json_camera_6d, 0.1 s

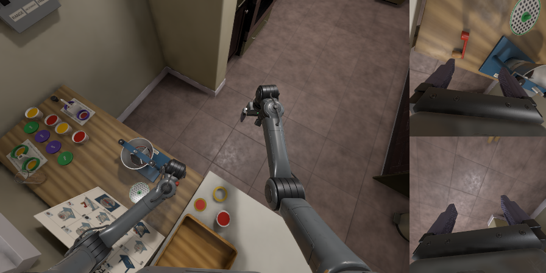R 239 -87 831, 0 36 93, -100 -4 2, 94. L -169 188 852, -25 27 93, -95 -27 -18, 94. Base. Camera 1013, 0 -36 -93
{"right": {"position": [0.239, -0.087, 0.831], "rotation": [-0.043, 0.931, -0.362, -0.999, -0.040, 0.016], "gripper": 0.094}, "left": {"position": [-0.169, 0.188, 0.852], "rotation": [-0.197, 0.924, -0.326, -0.947, -0.265, -0.179], "gripper": 0.094}, "base": [0.000, 0.000, 0.000]}

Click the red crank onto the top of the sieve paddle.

{"right": {"position": [0.239, -0.087, 0.831], "rotation": [-0.043, 0.931, -0.362, -0.999, -0.041, 0.015], "gripper": 0.094}, "left": {"position": [-0.158, 0.197, 0.860], "rotation": [0.192, 0.959, -0.210, -0.941, 0.119, -0.317], "gripper": 0.094}, "base": [0.000, 0.000, 0.000]}
